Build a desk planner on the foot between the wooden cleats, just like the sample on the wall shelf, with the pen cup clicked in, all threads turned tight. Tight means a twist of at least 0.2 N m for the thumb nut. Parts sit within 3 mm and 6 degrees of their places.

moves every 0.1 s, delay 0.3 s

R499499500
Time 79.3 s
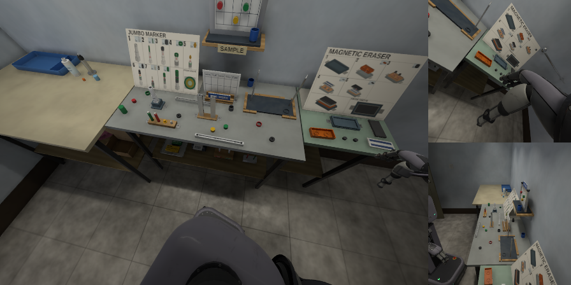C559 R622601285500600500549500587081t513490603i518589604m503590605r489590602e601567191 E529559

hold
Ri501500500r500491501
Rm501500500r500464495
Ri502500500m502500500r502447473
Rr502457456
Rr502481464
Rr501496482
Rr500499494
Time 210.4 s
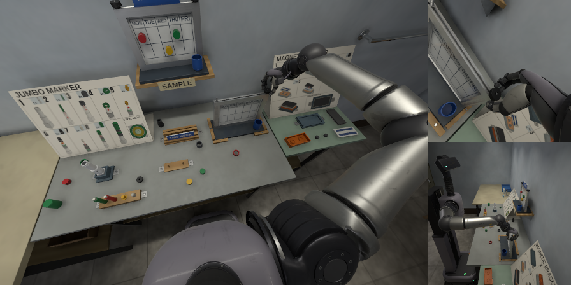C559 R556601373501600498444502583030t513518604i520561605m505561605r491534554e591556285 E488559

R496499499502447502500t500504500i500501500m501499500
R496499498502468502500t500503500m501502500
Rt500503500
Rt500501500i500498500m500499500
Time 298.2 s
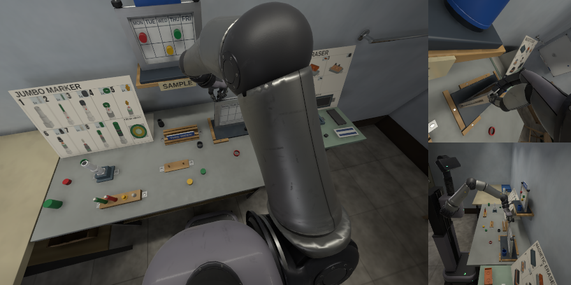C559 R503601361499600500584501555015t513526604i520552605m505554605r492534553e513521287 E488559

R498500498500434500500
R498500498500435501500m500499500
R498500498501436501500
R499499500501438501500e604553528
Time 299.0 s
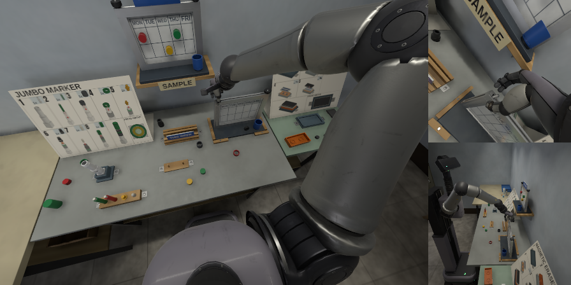C559 R501601360500600499460501592031t513517604i520561605m505561605r492534556e553521290 E488559

R501499500500436501500
R500499499500434502500
R499500499500434502500t500505500i500496500m500495500
R498500499500434501500
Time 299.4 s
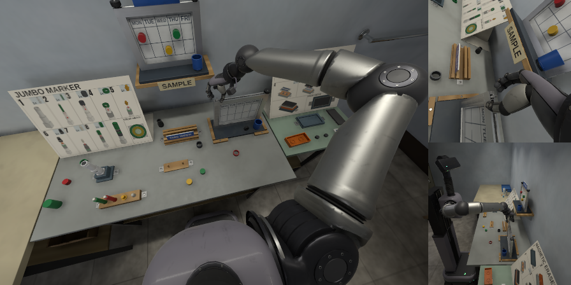C559 R502601361502600500411502546031t513517604i520561605m505561605r492534556e571543298 E488559

R498500498500439501500i500496500m500494500
R498499497500457501500t500504500i500496500m500494500
Rt500504500i500496500m500494500
R500499498500491500500i500496500m500494499
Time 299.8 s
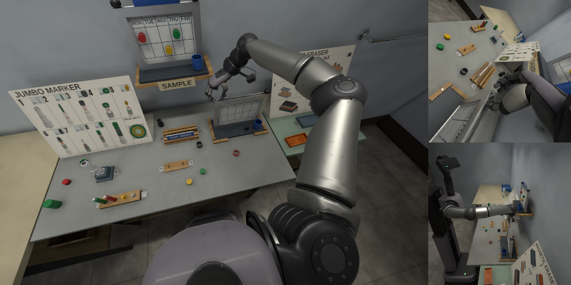C559 R502601361501600500406501465024t513521604i520558605m505557606r492534556e556555309 E488559

Rt500504500i500496500m500494499
R499499499t500504500i500496500m500495500
Rt500504500i500496500m500496500
Rt500504500i500496500m500495500
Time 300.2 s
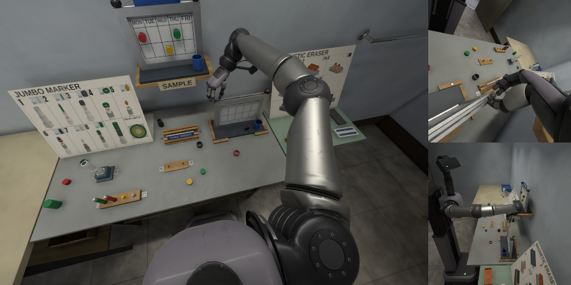C559 R502601361499600500420499440014t513525604i520553605m505549605r492534556e550557311 E488559

Rt500504500i500495500
Rt499505500i500495500
R499499499500503499500t499500500i500495500
R499499499500521499500t500504499i499498500m500499500e525499494
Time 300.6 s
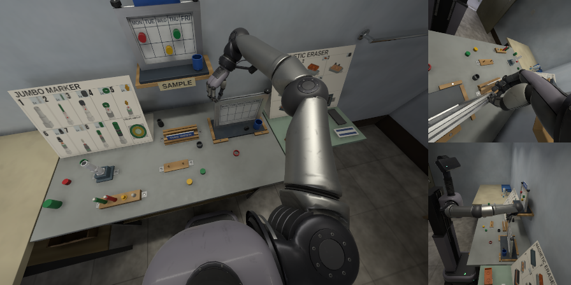C559 R502601361499600500421499439004t513529605i520548605m505544605r492534556e550557311 E488559

R499499499500541499500t501511496i498497498m499495498r500500498
R500498499501556500500t501513495i498497498m499495497
R499498498501563501500t501511496r500500497
R498498498501565502500t502511496i499494498m500496498
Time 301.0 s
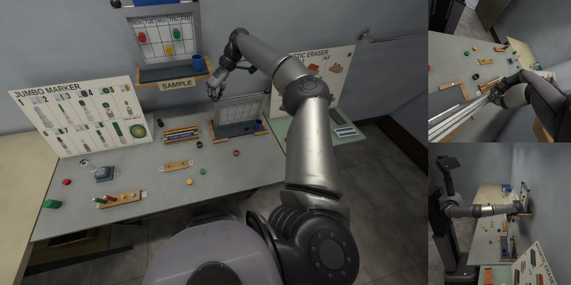C559 R502601361501600500414501449000t513531605i520544605m505542605r492534556e556556309 E488559

R497498498500565502500t502512495i499493497m500495497r500500498
R497497498500563502500t502516494r500500498
R496498498500561502500t503518492i498493497m499495497r500500498e492448476
R495498498501560502500r500500498e462431475
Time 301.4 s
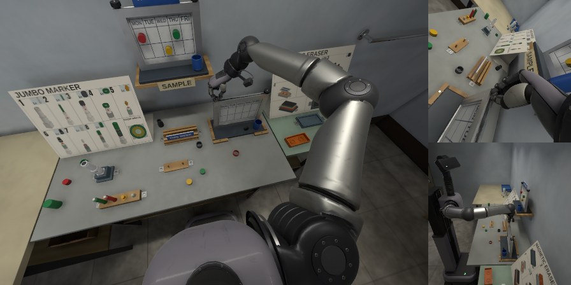C559 R502602361502600500402502518000t512534604i519544605m505538603r492534552e570548301 E488559

R495498499501559501500t503518492i499494497m500494497r500500498e432424472
R497497501501561501500r500500498e406427469
R499496503501563500500m501496498r500501498e397447469
R500496503502565500500i499497499e401469474
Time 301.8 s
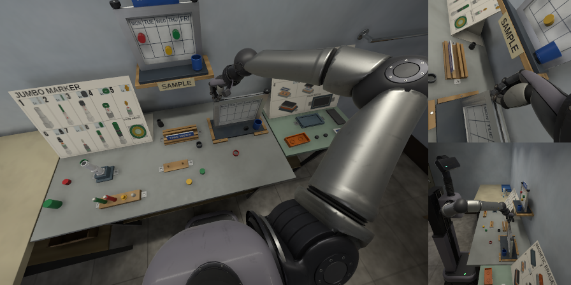C559 R501602361501600499436501577000t512536603i518539603m503537602r492534550e561528293 E488559

R500496504502566499500e414489482
R499497504502566499500r500501499e428504492
R499497503502566499500e440515501
R499498503501566499500t502512494i499498498m500499498r500501500
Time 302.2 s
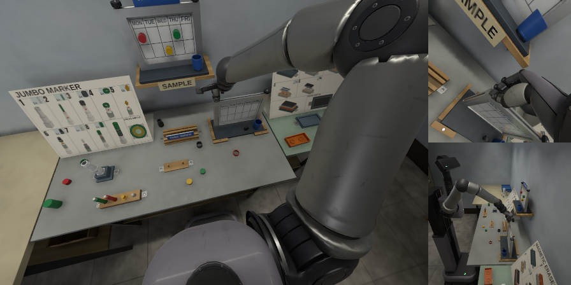C559 R502602361499600498502502600000t512538603i520540603m504536603r492535548e531514285 E488559

R500499502500566499500t501499499i501507501m500510502r500499504e461530517
R500499501500540499500t500485501i501517502m501520503e485520516
R500499500500500499500t500482502i502518503m500523504r500498506
R500500499499464499500t499482501i500516501m501518501r500499505e525484494
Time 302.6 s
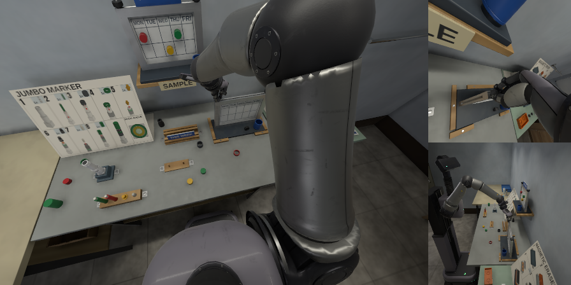C559 R503601361499600500563501578000t513537603i519540603m504535602r492536547e518517285 E488559

R499499497500444499500t500491500i500508500m501509500
R497499497500437500500t500497500
R497499497500434500500e556486497
R498500498500434500500
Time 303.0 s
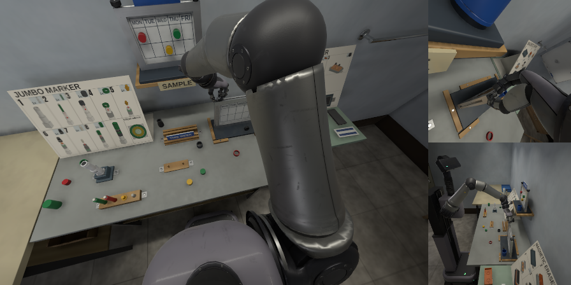C559 R503601361500600500576500565025t513520604i521558605m504558605r492534554e516520286 E488559

R499500498500434500500
R499500499500436501500
R499499500500438501500
R500498501501440501500
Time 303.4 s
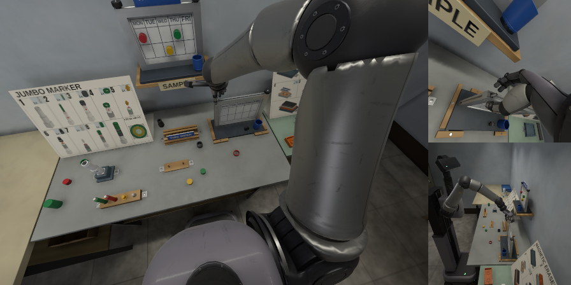C559 R502601361501600499503501600032t513517604i520561605m505561605r492534555e539515286 E488559

R503498502501441501500
R503498501501441501500
R503499501500439501500
R502499500500436501500
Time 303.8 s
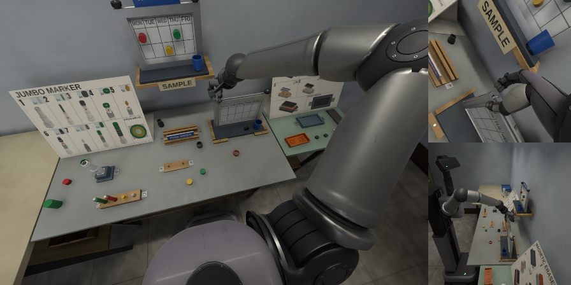C559 R501601361501600499436501577032t513517604i520561605m505561605r492534555e567534295 E488559

R500499499500434501500
R499499499500434501500t500506500i500496500m500496500
R498499498500434501500
R498499498500440501500t500506500i500496500m500496500
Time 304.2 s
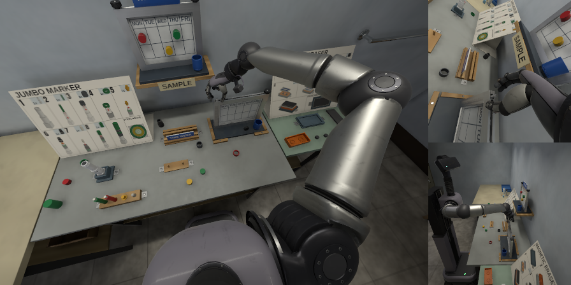C559 R502601361501600500404502528032t513517604i520561605m505561605r492534555e570548301 E488559

R498499497500459501500t500505500i500496500m500496500
R498499497500478501500i500496500m500496500
R500499498500492500500t500504500i500496500m500496500
R500499498t500504500i500496500m500496500
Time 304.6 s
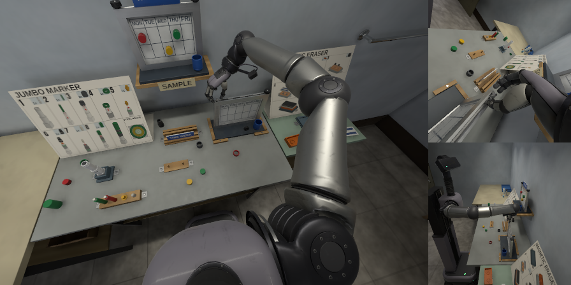C559 R502601361501600500411501455022t513523605i520558605m505558605r492534555e556555309 E488559

Rt500504500i500496500m500496500
Rt500504500i500496500m500496500
Rt499505500i499495500m500496500
R499499499t499500500i499495500m500495500
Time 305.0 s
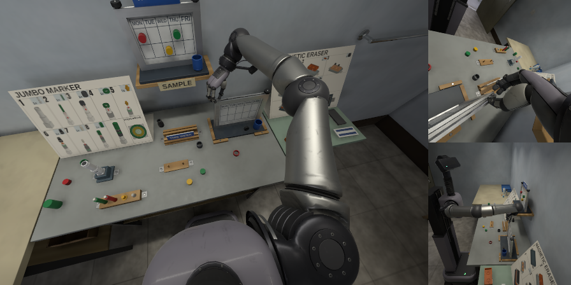C559 R502601361499600500421499439012t513528605i520552605m505552605r492534555e550557311 E488559

Ri500495500m500495500
R498499499500511499500i500495500m500495500e513502497
R499499499500531499500t500503499i500498500m499500500
R500499499500550500500t501509498i499498499m500499499
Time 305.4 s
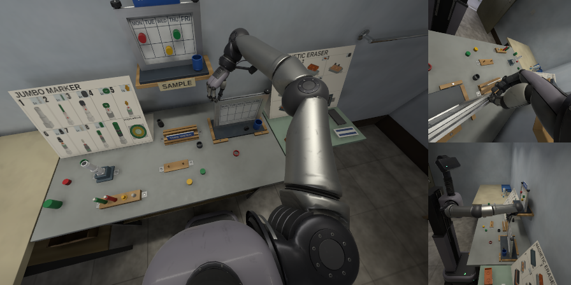C559 R502601361500600500421500439004t513530605i520547605m505547605r492534555e550557311 E488559

R500498499501560501500t502516495i499496497m500496497r500500498
R499498498501564501500t502521491i498493496m499492495
R497498497500565502500r500500497
R496497498500564502500t503518492i498493497
